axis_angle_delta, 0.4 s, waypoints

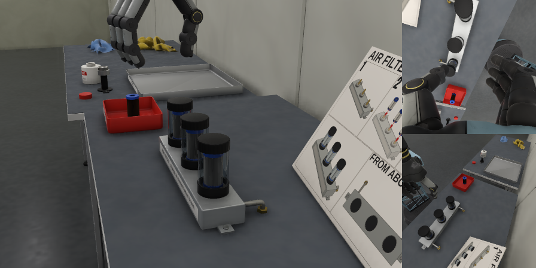R 636 1 276, 1 0 -100, -88 -47 0, 89, tips 0 -57 176, 30 56 178, 0 56 178, -30 55 178. Camera 655 -830 425, 6 93 -36, 100 -7 0

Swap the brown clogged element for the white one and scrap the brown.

position: -0.9 0.0 0.5; rotation: -0.11 0.35 0.93 1.4; thumb: 0.0 -0.1 0.0; index: 0.0 0.0 0.0; middle: 0.0 0.0 0.0; ring: 0.0 0.0 0.0
